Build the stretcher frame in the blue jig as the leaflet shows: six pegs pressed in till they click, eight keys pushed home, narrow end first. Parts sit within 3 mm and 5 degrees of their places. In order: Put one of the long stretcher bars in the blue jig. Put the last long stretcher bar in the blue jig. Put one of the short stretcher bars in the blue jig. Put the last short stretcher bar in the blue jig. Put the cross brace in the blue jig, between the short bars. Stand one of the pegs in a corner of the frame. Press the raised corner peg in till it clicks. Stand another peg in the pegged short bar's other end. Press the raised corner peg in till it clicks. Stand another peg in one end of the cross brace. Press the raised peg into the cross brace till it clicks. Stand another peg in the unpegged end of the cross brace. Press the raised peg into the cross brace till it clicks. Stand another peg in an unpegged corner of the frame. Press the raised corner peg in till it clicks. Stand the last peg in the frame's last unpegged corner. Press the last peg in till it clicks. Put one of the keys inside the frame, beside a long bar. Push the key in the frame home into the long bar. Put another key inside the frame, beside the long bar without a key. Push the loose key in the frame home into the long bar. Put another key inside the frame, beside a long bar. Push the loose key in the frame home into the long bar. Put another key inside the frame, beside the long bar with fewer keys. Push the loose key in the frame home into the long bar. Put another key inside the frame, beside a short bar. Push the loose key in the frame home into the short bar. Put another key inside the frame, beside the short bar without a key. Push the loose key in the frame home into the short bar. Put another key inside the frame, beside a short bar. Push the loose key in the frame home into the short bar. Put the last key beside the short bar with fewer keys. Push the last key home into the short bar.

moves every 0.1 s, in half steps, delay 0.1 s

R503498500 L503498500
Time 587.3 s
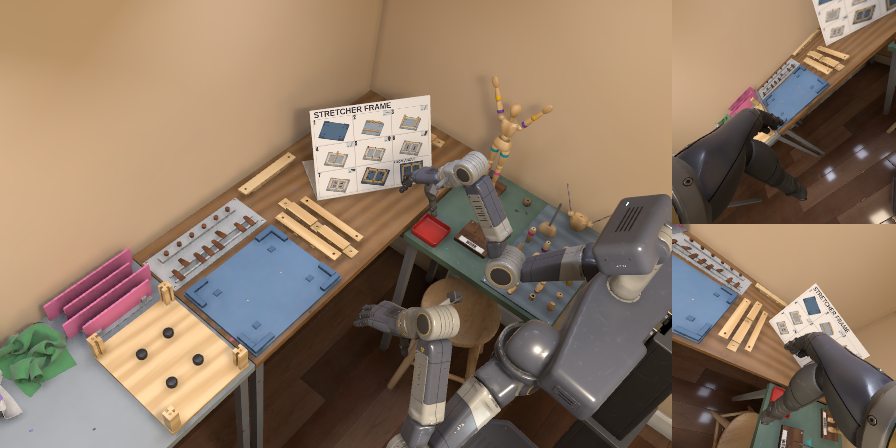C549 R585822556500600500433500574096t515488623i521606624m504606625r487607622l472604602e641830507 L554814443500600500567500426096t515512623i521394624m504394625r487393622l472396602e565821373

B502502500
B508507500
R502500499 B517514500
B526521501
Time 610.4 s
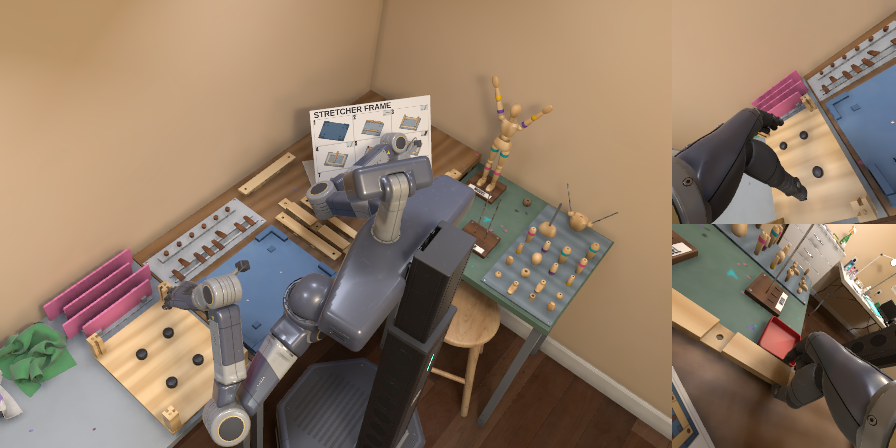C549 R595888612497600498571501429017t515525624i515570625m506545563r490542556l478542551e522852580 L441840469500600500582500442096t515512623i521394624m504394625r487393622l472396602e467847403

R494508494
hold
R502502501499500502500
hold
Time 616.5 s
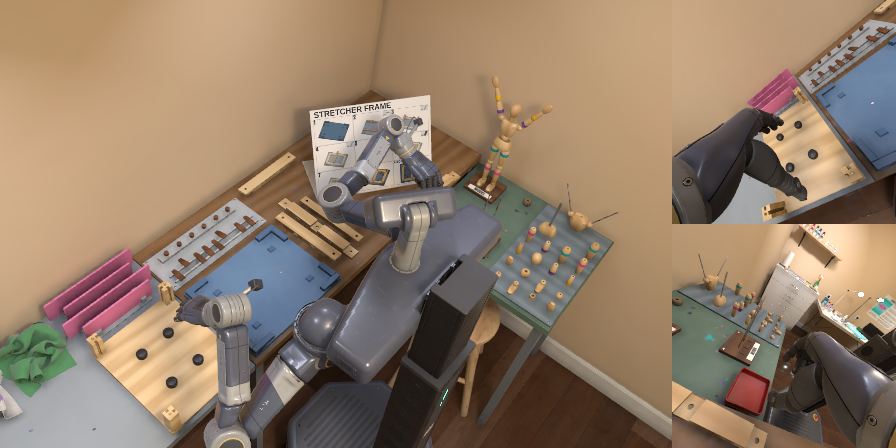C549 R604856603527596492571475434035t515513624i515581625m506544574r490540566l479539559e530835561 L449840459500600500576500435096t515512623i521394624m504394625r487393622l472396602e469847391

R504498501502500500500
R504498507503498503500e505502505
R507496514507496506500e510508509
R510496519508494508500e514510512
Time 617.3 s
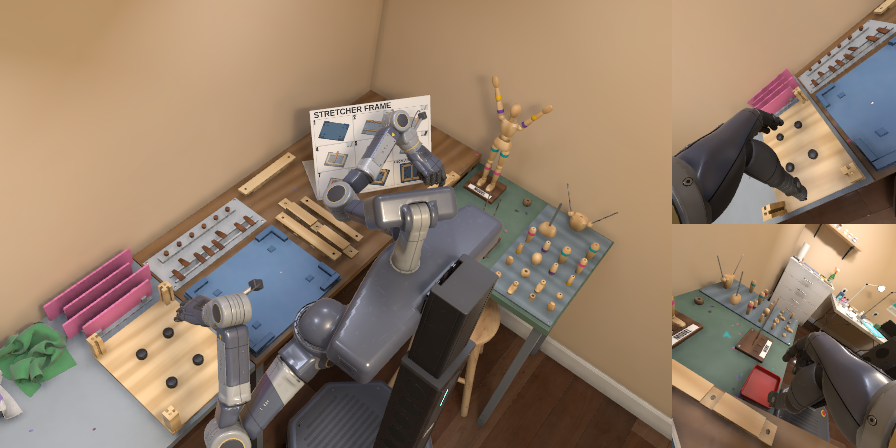C549 R606854609520598503577486438035t515513624i515581625m506544574r490540566l479539559e534837565 L449840459500600500576500435096t515512623i521394624m504394625r487393622l472396602e469847391

R514476551518476511500e533518523
R511472554518472509500e539520524
R508468558519466507500e544524523
R506464559520462503500e548526522
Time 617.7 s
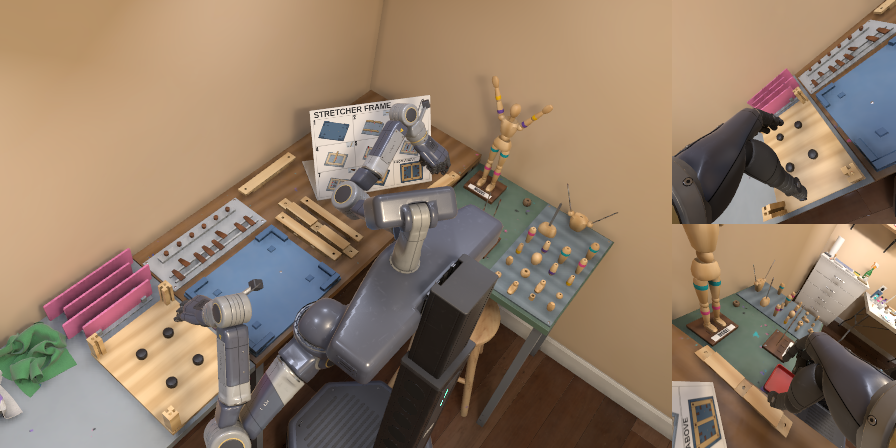C549 R608850619511598516586499449035t515513624i515581625m506544574r490540566l479539559e542841570 L449840459500600500576500435096t515512623i521394624m504394625r487393622l472396602e469847391

R502460560516456500500e552526523
R493460562513450497500e554524522
R483462560512446493500e557524518
R476464556509442490500e561528513
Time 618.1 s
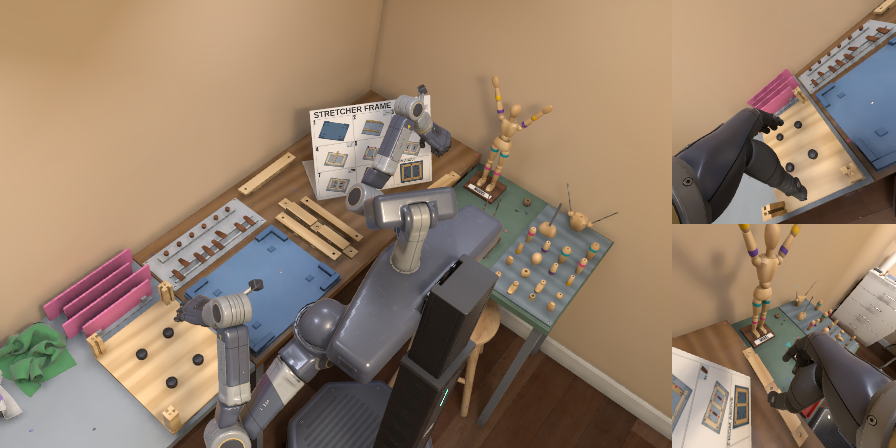C549 R608841635501595532599504484035t515513624i515581625m506544574r490540566l479539559e553846576 L449840459500600500576500435096t515512623i521394624m504394625r487393622l472396602e468847391

R467472550503438486500e565526512
R458482543498434483500e568526509
R452496537495432480500e567526504
R445510530489432479500e568524500
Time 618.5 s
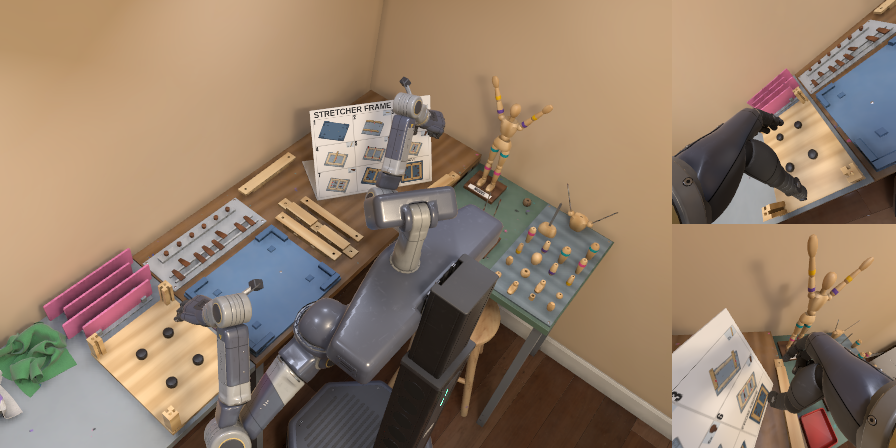C549 R600835647496594533595494530035t515513624i515581625m506544574r490540566l479539559e567852578 L449840459500600500576500435096t515512623i521394624m504394625r487393622l472396602e469847391

R444524519485432478500e568522498
R449534508483434479500e571520495
R459540498482438481500e576516492
R476540490483446484500e581510491
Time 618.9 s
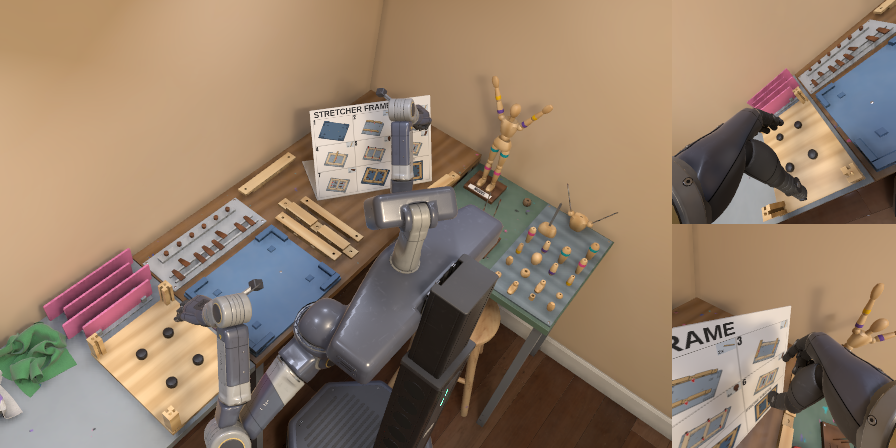C549 R588840652499598520566486574035t515513624i515581625m506544574r490540566l479539559e583857578 L449840459500600500576500435096t515512623i521394624m504394625r487393622l472396602e469847391

R498532483486458488500e585504490
R521522481489470493500e588496487
R540510479493484496500e584490484
R549504477497494497500e581486483
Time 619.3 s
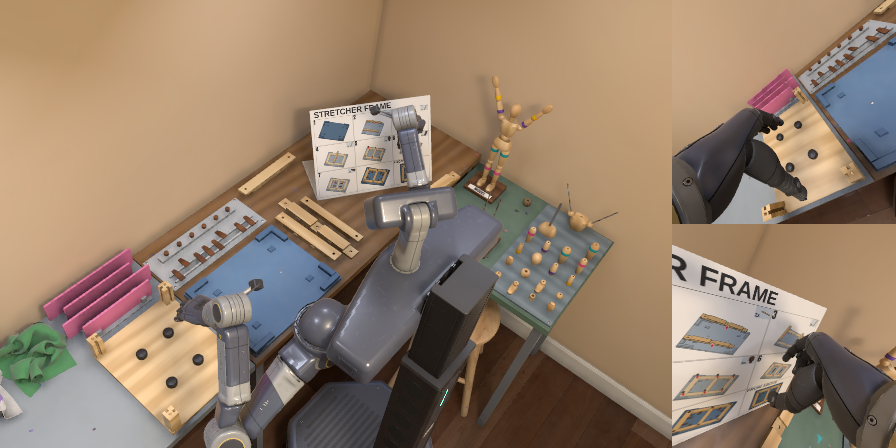C549 R587847648505599509537490592035t515513624i515581625m506544574r490540566l479539559e601858576 L449840459500600500576500435096t515512623i521394624m504394625r487393622l472396602e468847391

R551502476497498497500e575486480
R551502476496500499500e567484478
R549506475496502499500e562484474
R544508474496502499500e554486474
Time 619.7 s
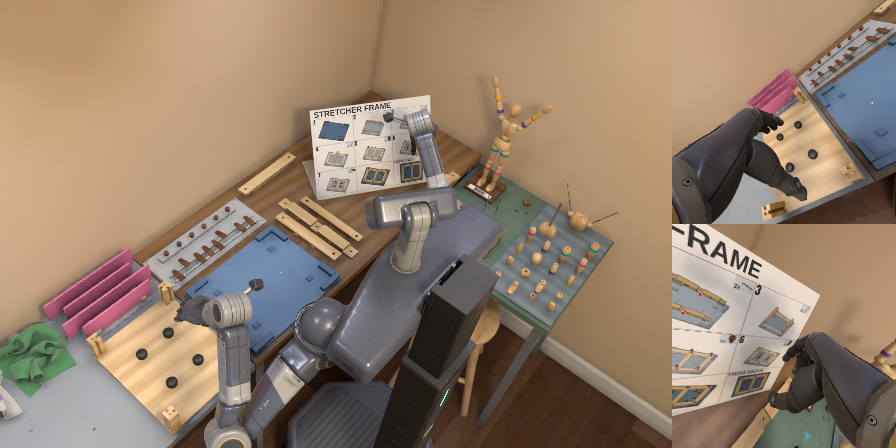C549 R598849643507600506534492594035t515513624i515581625m506544574r490540566l479539559e618855571 L449840459500600500576500435096t515512623i521394624m504394625r487393622l472396602e468847391

R539508475494504499500e548488475
R533510475494504499500e541488477
R528510478494502499500e534490478
R523508481e528492480
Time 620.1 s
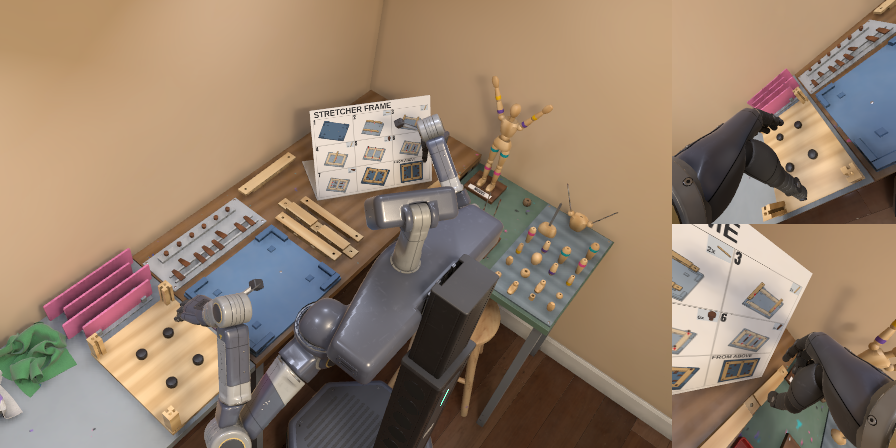C549 R606851638509600503536494593035t515513624i515581625m506544574r490540566l479539559e629852565 L449840459500600500576500435096t515512623i521394624m504394625r487393622l472396602e468847391

R518506484496502501500e520494486
R511506488e513496491
R506504493
R503500497
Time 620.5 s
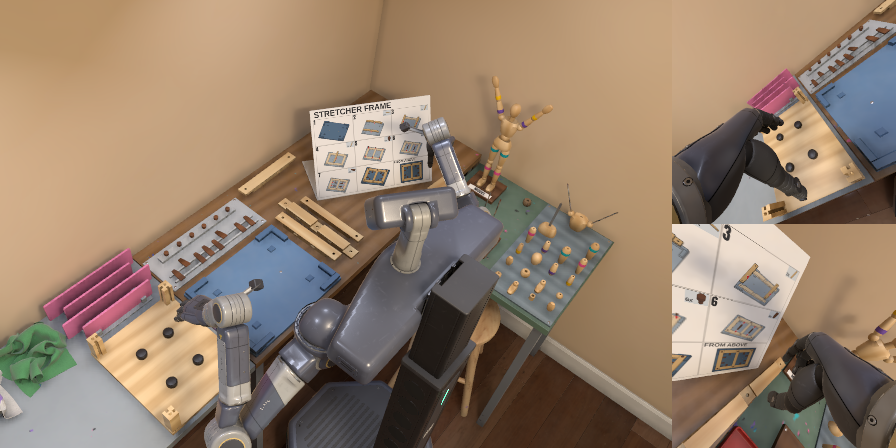C549 R610853635509600499537498593035t515513624i515581625m506544574r490540566l479539559e634851562 L449840459500600500576500435096t515512623i521394624m504394625r487393622l472396602e468847391

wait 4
R500498498
hold
hold
R501498496
Rt500497501i501504501m500500506
R500498498t500489501i503512501m499503523
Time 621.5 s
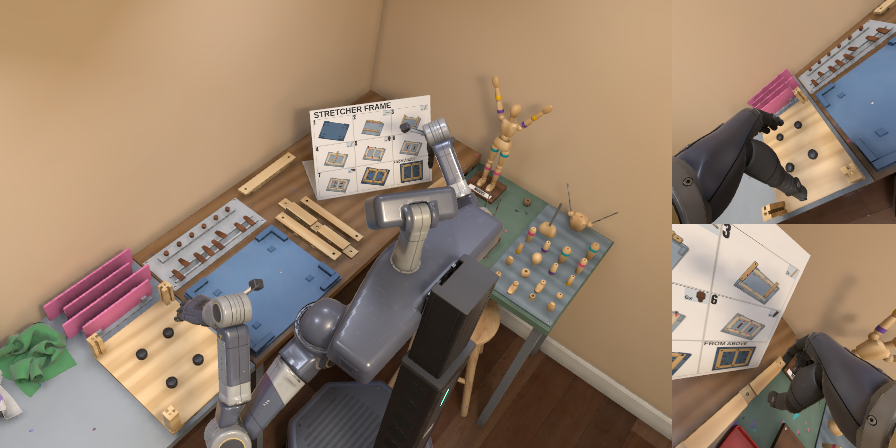C549 R611853634509600499537498593035t515513624i515581625m506544574r490540566l479539559e634851561 L449840459500600500576500435096t515512623i521394624m504394625r487393622l472396602e468847391

Rt500481500i505520500m498525544
Rt500480498i506519498m500557543
Rt500486498i506512498m501558526
Rt500493498m502535506
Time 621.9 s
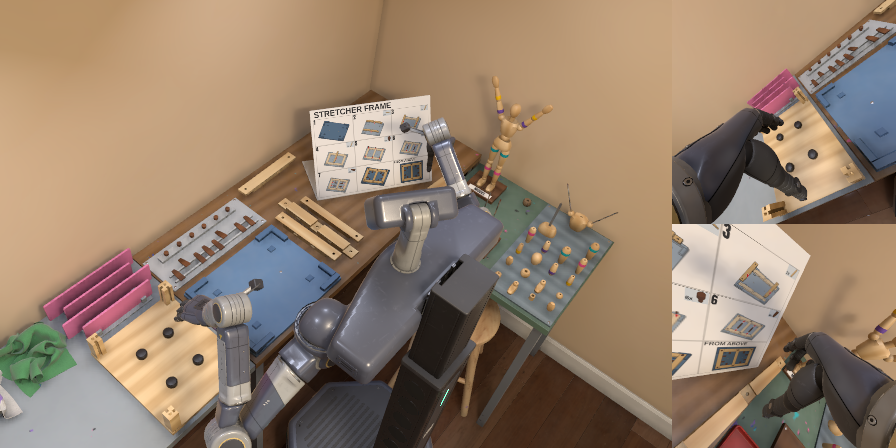C549 R611853634509600499537498593084t515492624i521603625m505581624r490540566l479539559e634851561 L449840459500600500576500435096t515512623i521394624m504394625r487393622l472396602e468847391

Rm501515499
hold
hold
hold
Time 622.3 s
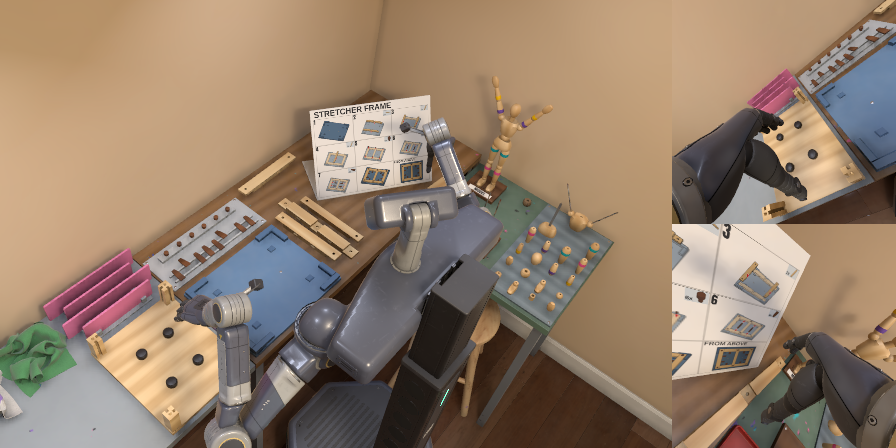C549 R611853634509600499537498593096t515488623i524606624m506606625r490540566l479539559e634851561 L449840459500600500576500435096t515512623i521394624m504394625r487393622l472396602e468847391

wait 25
R497498489500490500500t500508501i500497501m500496500
R491500477500480502500t500517501i500488501m500487500
R485502459499462504500t500516501m500487500
R480510448499446504500t500514500i500489499m500487500
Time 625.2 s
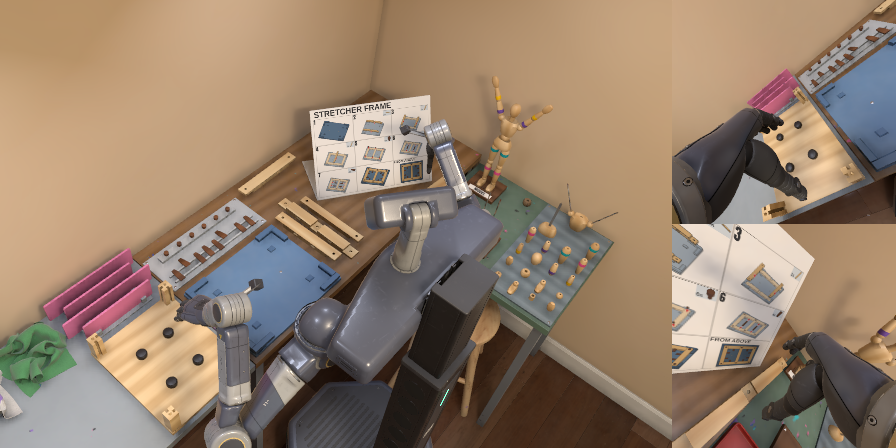C549 R609853632508600499530498595090t515496624i524601626m506602625r490540566l479539559e635852560 L449840459500600500576500435096t515512623i521394624m504394625r487393622l472396602e468847391

R482536450499434504500t500514500i500490499m500487500e492560440
R486562464499426506500t500507500i500488500m500488500e459584442
R493576478497424505500t500507500i500487500m500488500e434584457
R497582489497424505500t500504500i500498500m500499500e432564477
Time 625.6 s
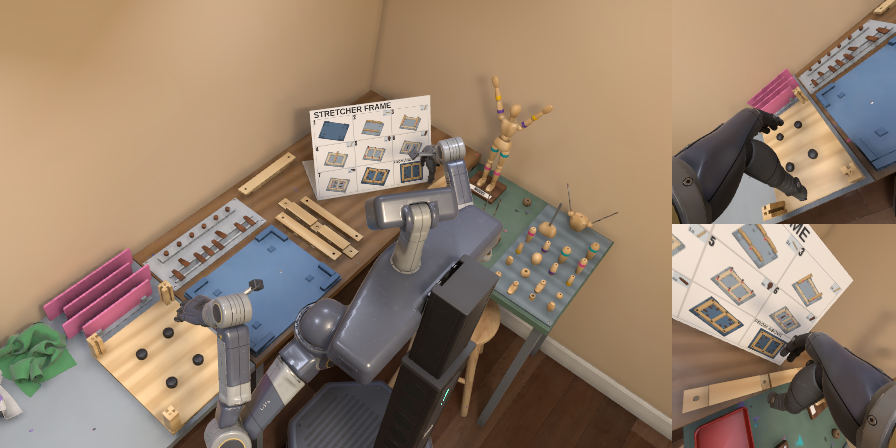C549 R605861622504600502482499598057t515513624i524585625m506584625r490540566l479539559e632865548 L449840459500600500576500435096t515512623i521394624m504394625r487393622l472396602e468847391

R500578494497430503500t500513499i499497500m500498500r500501498l500501499e442542492
R501568496498440501500t500499500r500501500l500501500e463522501
R501548496498460501500t500506499i500493500m500493499r500500499l500500499e482508500
R502530499500482500500t500496500i500498500m500497500r500500501l500499501e493506494
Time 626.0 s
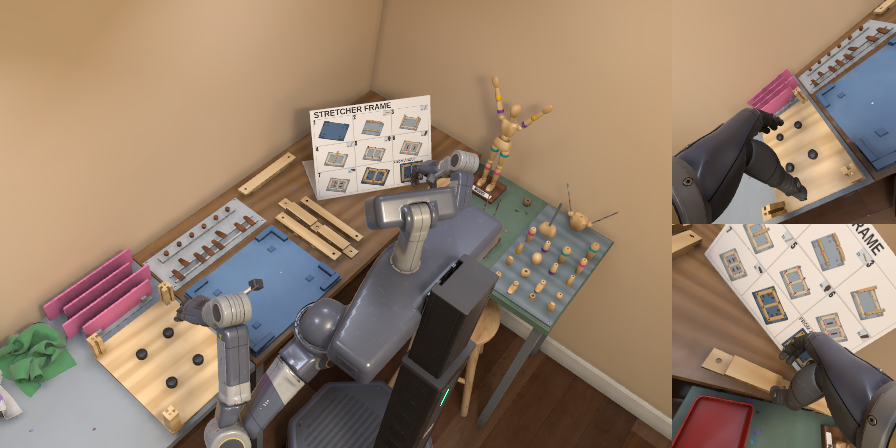C549 R604878621501600500436500576043t515521624i523579625m506580625r490541565l479540559e619875545 L449840459500600500576500435096t515512623i521394624m504394625r487393622l472396602e468847391

R502516499t500506500i500498500m500498500l500499500
Rt500497501l500500501
hold
hold
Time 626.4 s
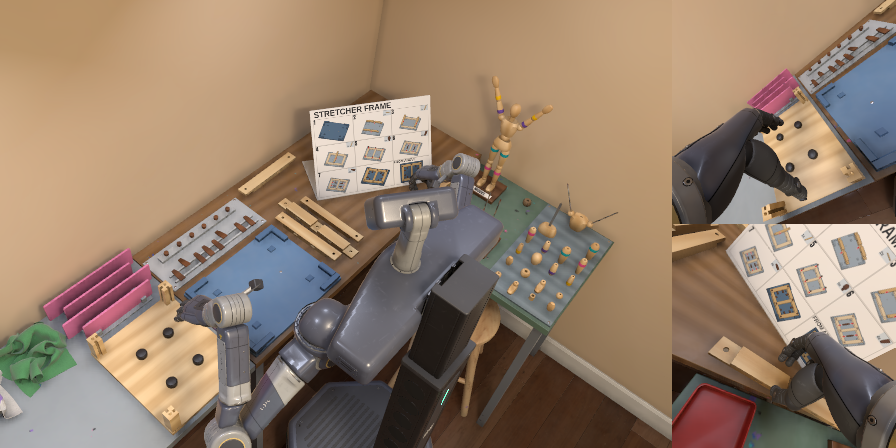C549 R605882621500600500430500571040t515521624i523576625m506576625r490540565l478539559e618876544 L449840459500600500576500435096t515512623i521394624m504394625r487393622l472396602e468847391

R502516500500502500500t500498500
R501532502500502502500
R500532502
R500526500
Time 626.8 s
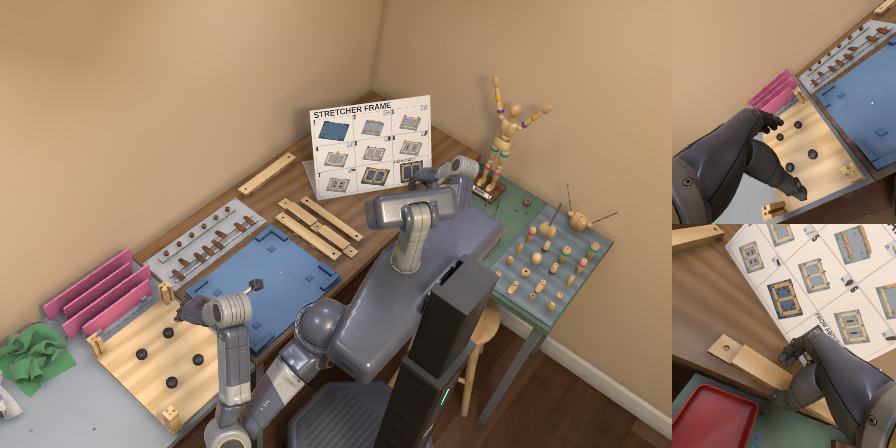C549 R605886621500600500430500572043t515518624i523576625m506576625r490541566l478539560e617877542 L449840459500600500576500435096t515512623i521394624m504394625r487393622l472396602e468847391

Re486506497
R502502499
hold
hold
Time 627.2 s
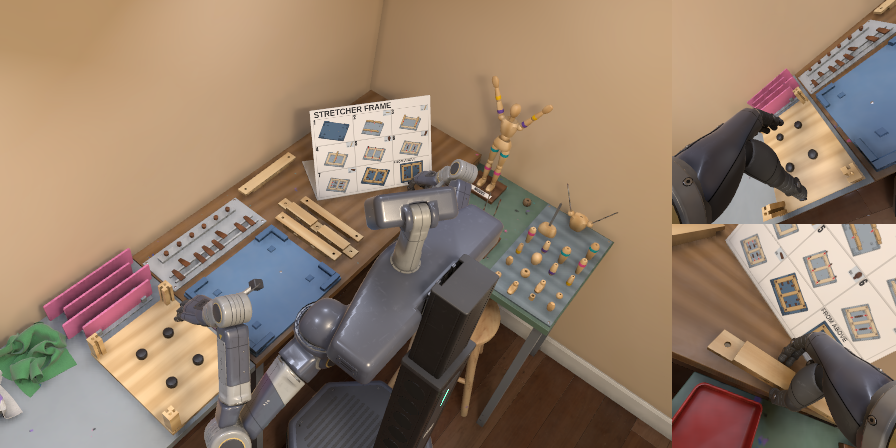C549 R604889621500600500430500572043t515517624i523576625m506576625r490541566l478539560e615878541 L449840459500600500576500435096t515512623i521394624m504394625r487393622l472396602e469847391

R502500499t500505500i500496500m500497500
Rm500496500
R500500498t500505500i500496500m500496500
R500500498t500504500i500496500m500496500
Rt500504500i500496500m500496500
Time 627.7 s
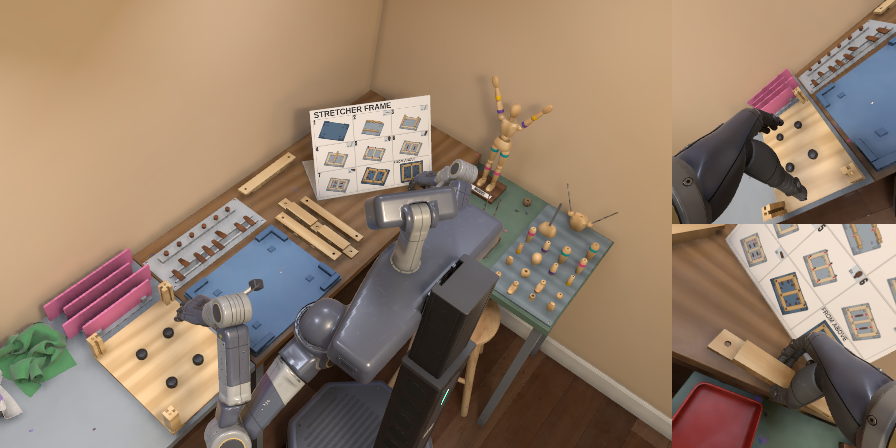C549 R605890621500600500430500572035t515522624i523572625m506573625r490541566l478539560e615879541 L449840459500600500576500435096t515512623i521394624m504394625r487393622l472396602e469847391

Rt500499500i500501500m500496500
Rt500506499i500498500m500499500
Rt501517496i500493499m500495498r500500498l501500498
R500492498t503527492i499488497m500490496r500500497
R500484498t503527491i499487496m500488495l501500497
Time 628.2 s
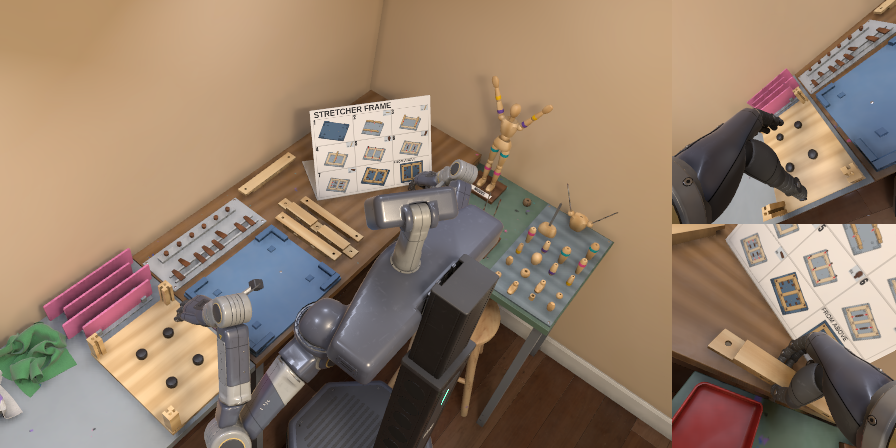C549 R605890621500600500430500572032t515523624i524571626m506571625r490541565l479539559e615879541 L449840459500600500576500435096t515512623i521394624m504394625r487393622l472396602e469847391

R500474500t503527491i498485496m499486495r500500497l501500497
R497462497r500500497
R477442484r500500497l500500498
R452432468r500500497l500500498
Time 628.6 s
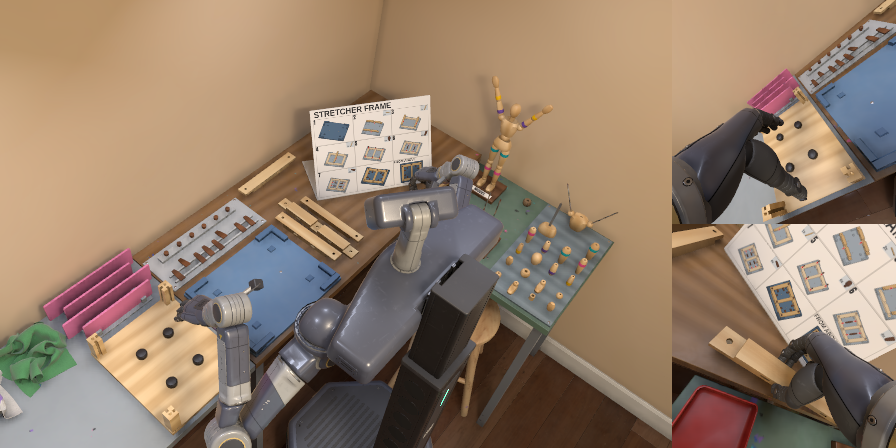C549 R604883621500600500430500572030t515525624i523570625m506570625r490540561l479539556e616877543 L449840459500600500576500435096t515512623i521394624m504394625r487393622l472396602e469847391

R423452452500498498500
R402478439m500487496r500501497l500501498
R391494432500498498500e463526474
R389498431e464524472
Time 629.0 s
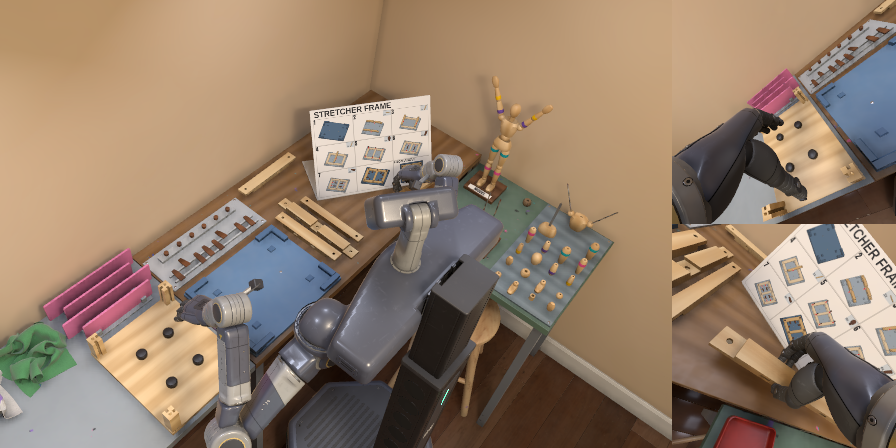C549 R585874610501600500430500571030t515525624i523570625m506570625r491541558l479540553e612879544 L449840459500600500576500435096t515512623i521394624m504394625r487393622l472396602e469847391

R391500432500498500500t502526491r499501499l500501499e461522476
R391500432500498500500e461518482
R391498432500498500500e466514489
R393498432502498500500t502526492r500501499l500501499e470508497
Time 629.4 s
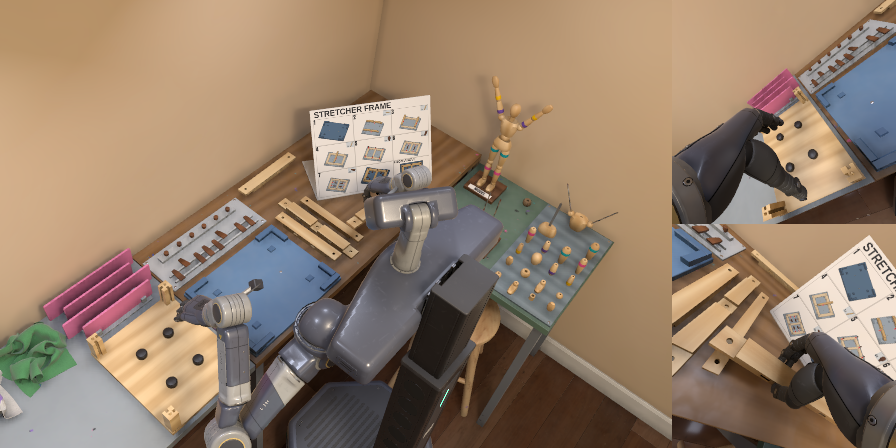C549 R560874594502600501429500570030t515525624i523570625m506570625r490542557l478541552e604883538 L449840459500600500576500435096t515512623i521394624m504394625r487393622l472396602e468847391

R399500436502498500500
R409500442500498500500
R434498459500498500500
R461498476
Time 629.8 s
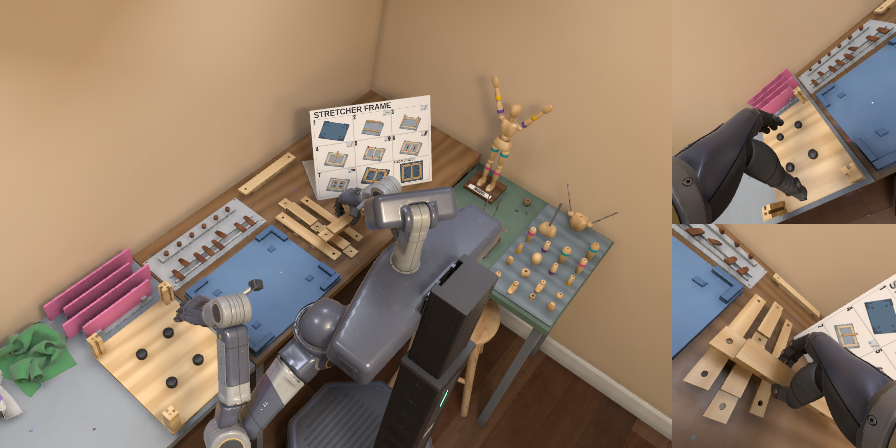C549 R541874582502600502428500569030t515525624i523570625m506570625r490543556l478542551e597885539 L449840459500600500576500435096t515512623i521394624m504394625r487393622l472396602e468847391

R484500488
hold
hold
R502498500
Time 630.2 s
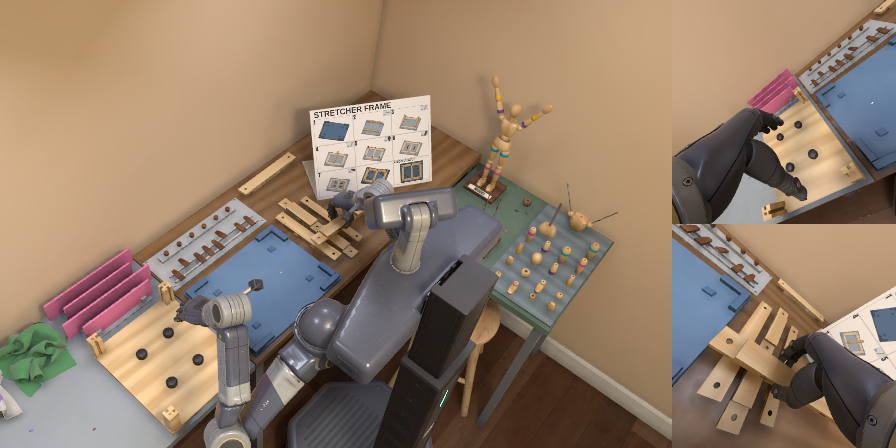C549 R535874579502600502428500569030t515525624i523570625m506570625r490543556l478542551e596884541 L449840459500600500576500435096t515512623i521394624m504394625r487393622l472396602e468847391

hold
Re521490515
Re540482531
Re547476536
Re548470539
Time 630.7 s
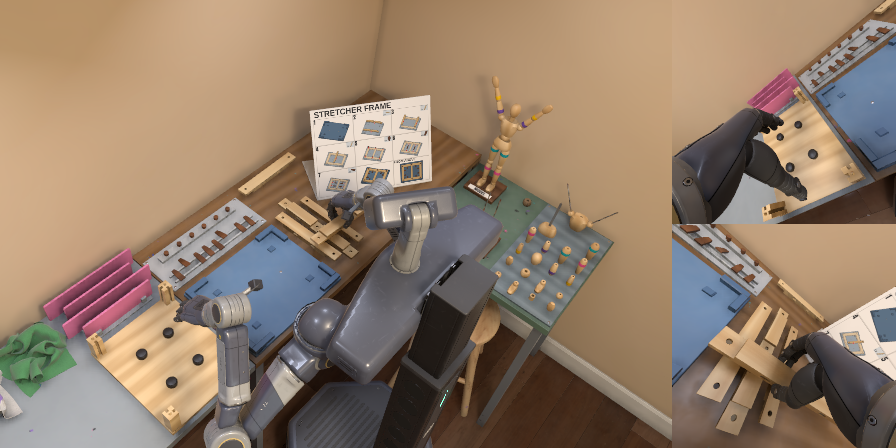C549 R535874579502600502428500569030t515525624i523570625m506570625r490543556l478542551e600882544 L449840459500600500576500435096t515512623i521394624m504394625r487393622l472396602e469847391

Re550464539
Re551458542
Re553452544
Re551446544
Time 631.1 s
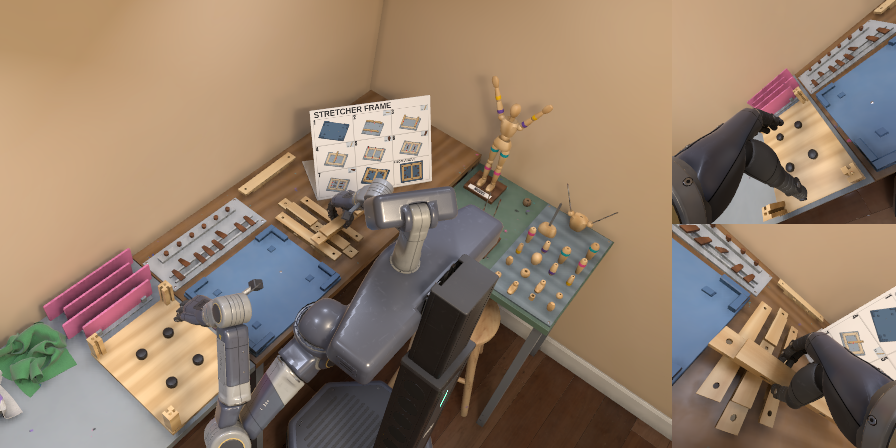C549 R535874579502600502428500569030t515525624i523570625m506570625r490543556l478542551e611875553 L449840459500600500576500435096t515512623i521394624m504394625r487393622l472396602e469847391

Re549440543
Re545432542
Re541426541
Re537422540
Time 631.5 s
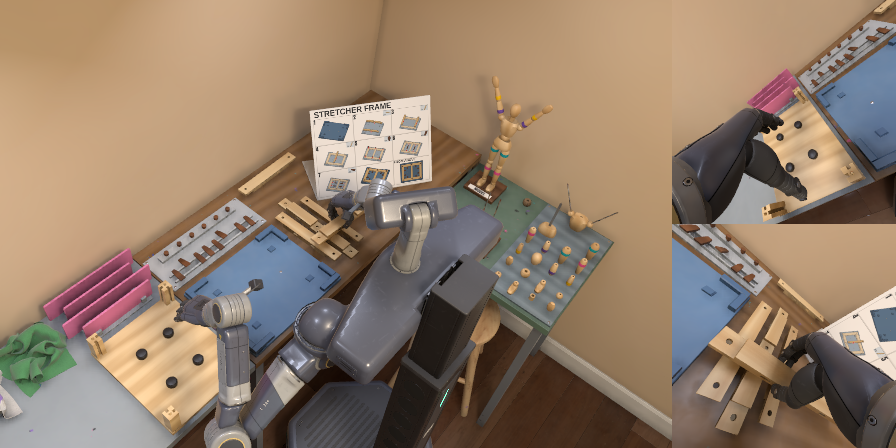C549 R535874579502600502428500569030t515525624i523570625m506570625r490543556l478542551e622861562 L449840459500600500576500435096t515512623i521394624m504394625r487393622l472396602e468847391

Re526438529
hold
hold
R487498493
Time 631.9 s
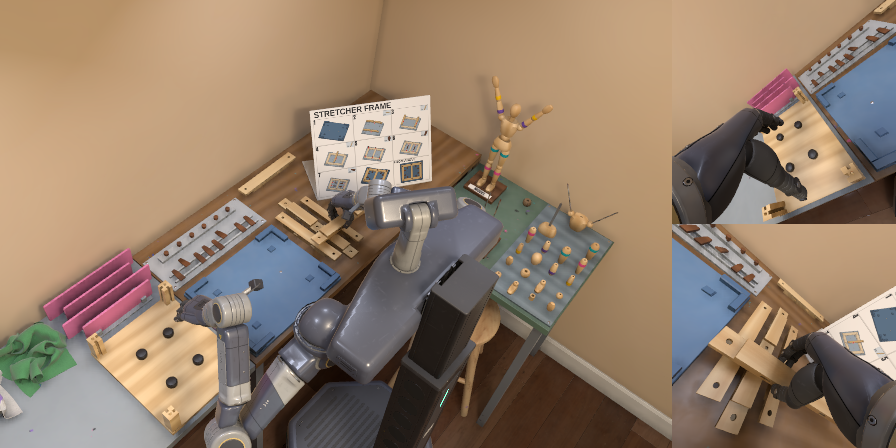C549 R535874579502600502428500569030t515525624i523570625m506570625r490543556l478542551e628849568 L449840459500600500576500435096t515512623i521394624m504394625r487393622l472396602e469847391

R471498483
R446500468
R420500455500498500500e395498558
R404498445e368492558
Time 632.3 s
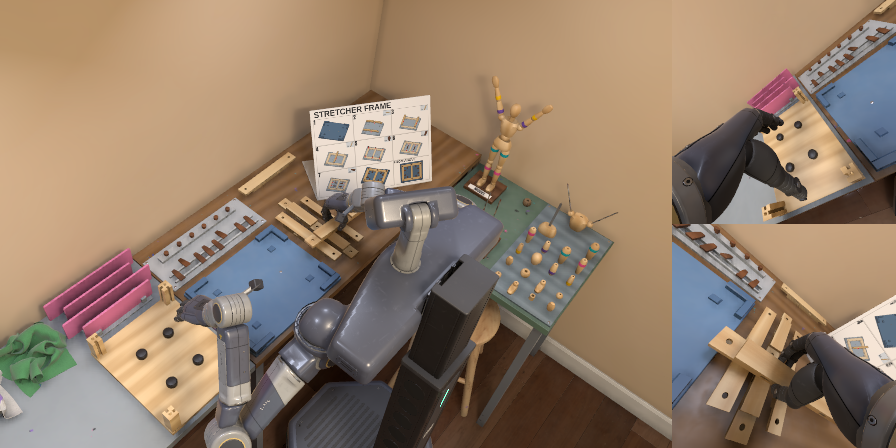C549 R529874575502600502428500569030t515525624i523570625m506570625r490543556l478542551e619850573 L449840459500600500576500435096t515512623i521394624m504394625r487393622l472396602e469847391

R397498441502498500500e354494542
R393498440502496500500i499486497m499486495e352492523
R394498439502496500500e356488507
R394498439502496500500e362486492
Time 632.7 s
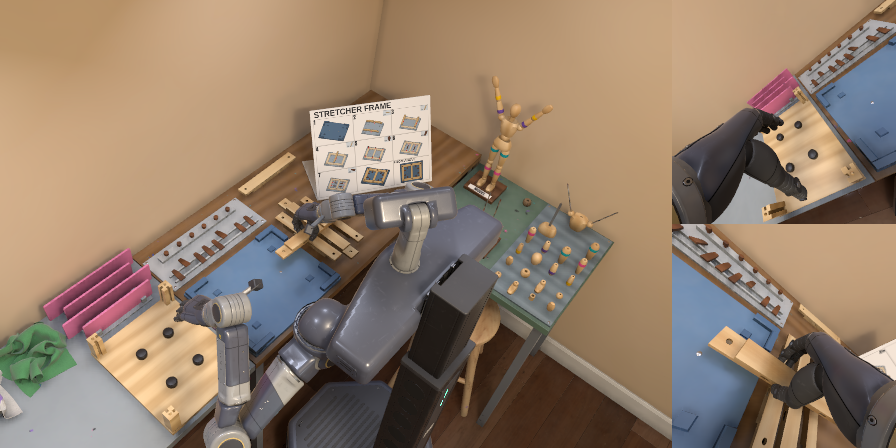C549 R506874563502600502426500568030t515525624i523570625m506570625r490543556l478542551e588848583 L449840459500600500576500435096t515512623i521394624m504394625r487393622l472396602e468847391

R394498439e371484480
R394500439502496500500e380482470
R394500439e388480462
R396498439e395478451
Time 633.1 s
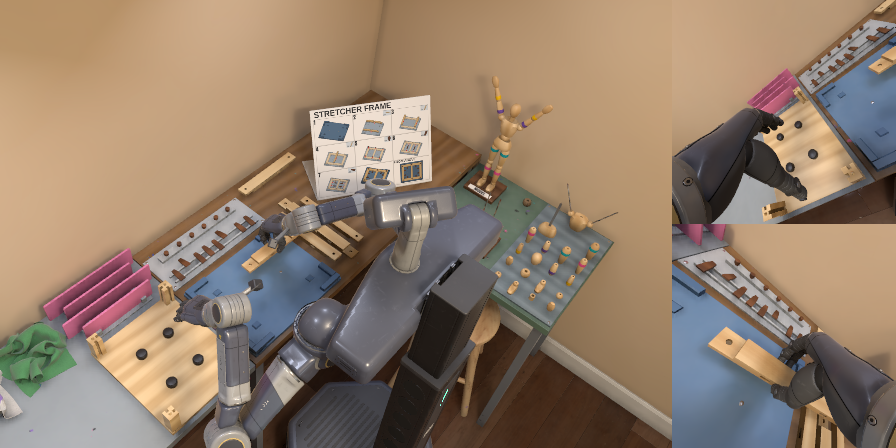C549 R482875550503600504425500566030t515524624i524570626m506570625r490543556l478542551e559845579 L449840459500600500576500435096t515512623i521394624m504394625r487393622l472396602e469847391

R397498441500498502500e404478445
R404504445e419482443
R417512453e435486445
R451522473e466496465
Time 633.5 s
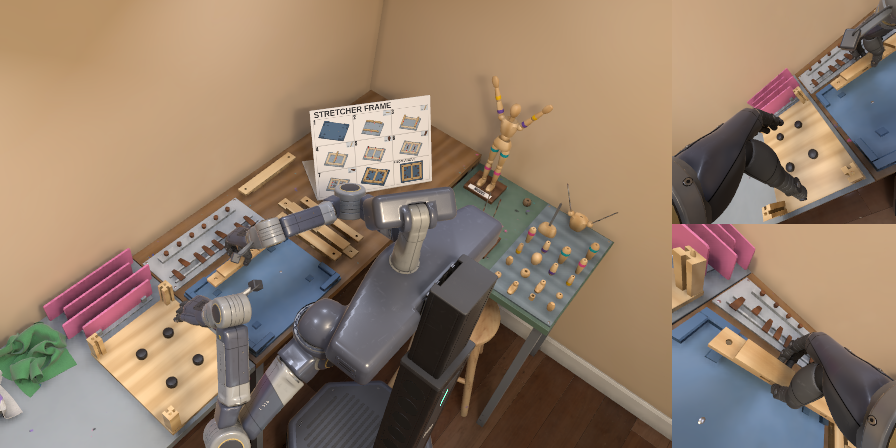C549 R461875539503600504424500565030t515524624i524570626m506570625r490543556l478542551e537840567 L449840459500600500576500435096t515512623i521394624m504394625r487393622l472396602e468847391

R483526492
R500518500
hold
hold
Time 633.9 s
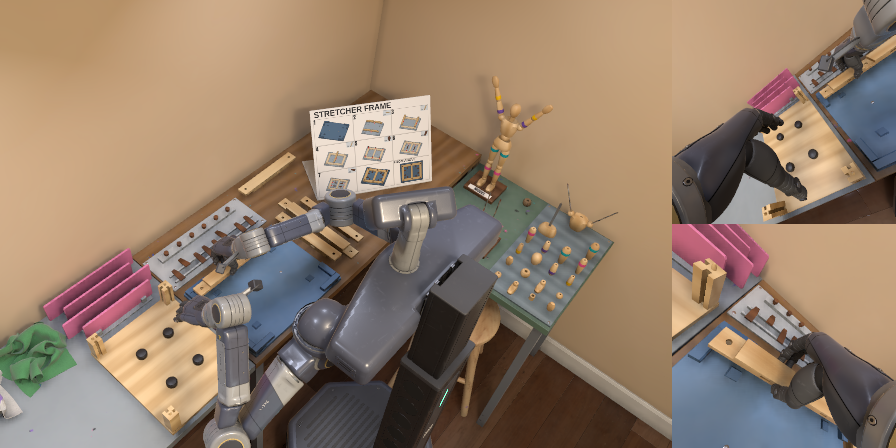C549 R452880533503600504424500565030t515524624i524570626m506570625r490543556l478542551e533840562 L449840459500600500576500435096t515512623i521394624m504394625r487393622l472396602e469847391

hold
hold
hold
R503498503
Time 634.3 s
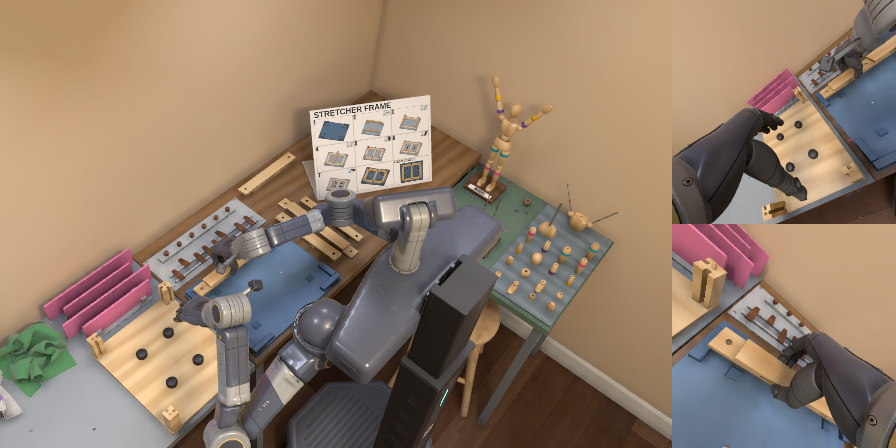C549 R452880533502600504424499565030t515524624i524570626m506570625r490543556l478542551e533840562 L449840459500600500576500435096t515512623i521394624m504394625r487393622l472396602e469847391

R505498503
hold
hold
hold
R502500500500498502500
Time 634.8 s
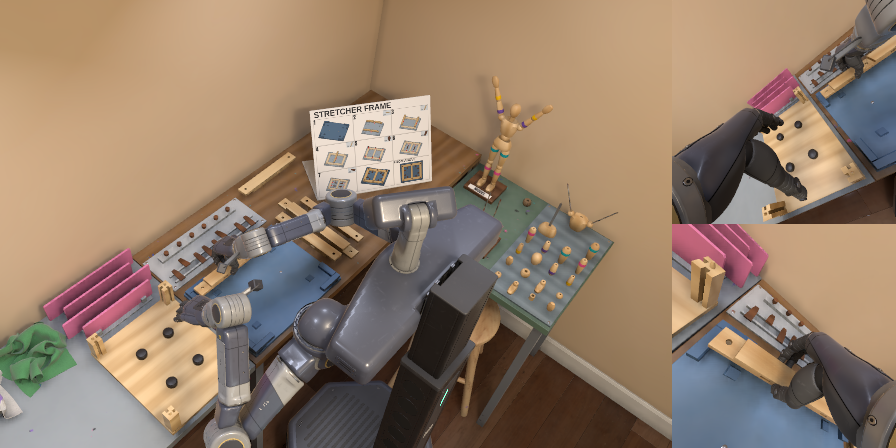C549 R452880534502600503424499565030t515524624i524570626m506570625r490543556l478542551e534841563 L449840459500600500576500435096t515512623i521394624m504394625r487393622l472396602e469847391

R502504500499498504500
R502510500
R502512500
R504510501
